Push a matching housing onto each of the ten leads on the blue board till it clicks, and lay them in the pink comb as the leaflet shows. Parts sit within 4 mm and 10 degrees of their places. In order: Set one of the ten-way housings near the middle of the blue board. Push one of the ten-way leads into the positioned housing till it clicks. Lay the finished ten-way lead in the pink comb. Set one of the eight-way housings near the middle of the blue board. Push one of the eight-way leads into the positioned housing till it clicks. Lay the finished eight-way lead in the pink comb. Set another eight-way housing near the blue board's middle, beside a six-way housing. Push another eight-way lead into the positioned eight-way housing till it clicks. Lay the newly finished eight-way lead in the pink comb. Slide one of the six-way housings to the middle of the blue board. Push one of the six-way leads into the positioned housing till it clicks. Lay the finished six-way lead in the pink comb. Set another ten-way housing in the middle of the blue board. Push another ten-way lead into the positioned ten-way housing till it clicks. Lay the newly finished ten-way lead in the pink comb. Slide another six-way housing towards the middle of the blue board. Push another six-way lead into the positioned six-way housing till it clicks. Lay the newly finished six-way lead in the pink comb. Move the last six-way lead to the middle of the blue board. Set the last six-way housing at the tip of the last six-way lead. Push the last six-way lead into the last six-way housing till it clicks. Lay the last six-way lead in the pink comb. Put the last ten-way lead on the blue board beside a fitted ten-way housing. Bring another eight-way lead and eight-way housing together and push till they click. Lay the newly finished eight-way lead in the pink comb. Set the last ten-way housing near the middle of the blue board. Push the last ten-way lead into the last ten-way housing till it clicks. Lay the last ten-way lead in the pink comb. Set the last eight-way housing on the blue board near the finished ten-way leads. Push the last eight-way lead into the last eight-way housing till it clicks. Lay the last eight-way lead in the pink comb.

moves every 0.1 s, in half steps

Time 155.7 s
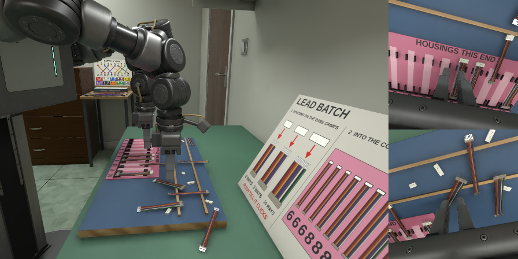C516 R484573383499600500513500401015e439479350 L460573437500600500513500401015e464475491

R508500433499500497500 L559502402
R503500466 L549506422
L535506446
L519504474
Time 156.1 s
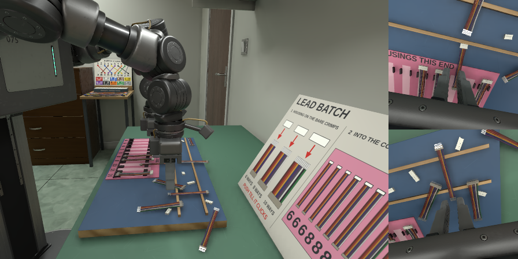C516 R485573373500600500513500401015e437479344 L470574421500600500513500401015e462478476

L507502493
hold
hold
hold
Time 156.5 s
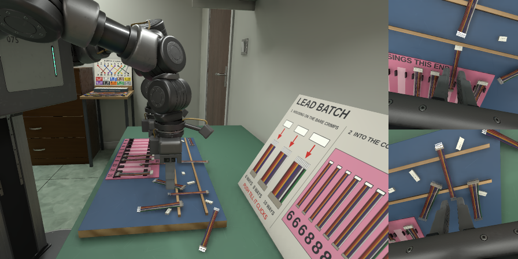C516 R485573374500600500513500401015e437479344 L471574420500600500513500401015e461478475

L499512497500494500500
L501524496500488500500
L499530497500488500500
L501522498
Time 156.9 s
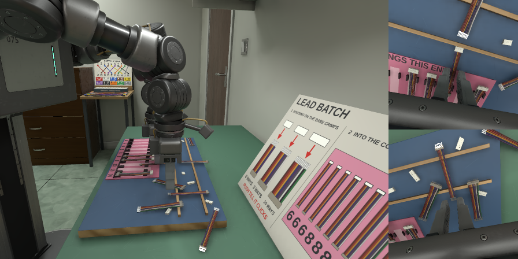C516 R485573374500600500513500401015e437479344 L471578419500600500518500402015e461481474

R500500500 L500516500
L500508500
L500504500
L500502500500500500485
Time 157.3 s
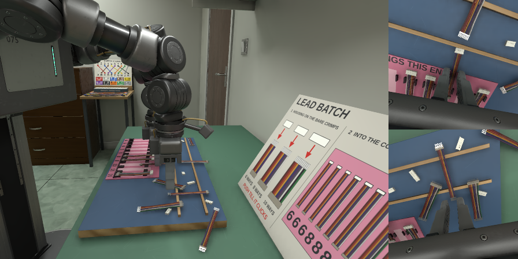C516 R485573374500600500513500401015e437479344 L471580419500600500519500402015e462483473

hold
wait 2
L500500500
L500492500
R502500501500498500497 L498482503
